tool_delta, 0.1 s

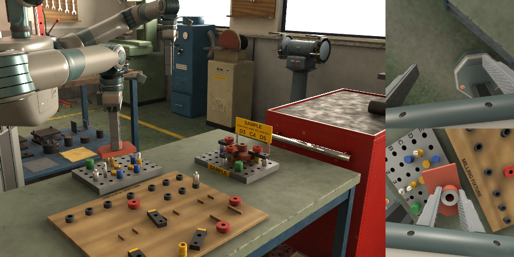R -226 401 1096, 1 100 1, 12 1 -99, 31. L -96 267 1651, 0 100 0, -2 0 -100, 128. Base. Camera 540, 0 31 95, 100 -1 0

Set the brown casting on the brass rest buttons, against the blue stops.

R506454505500498478490 L500500500500500500500 B500500500
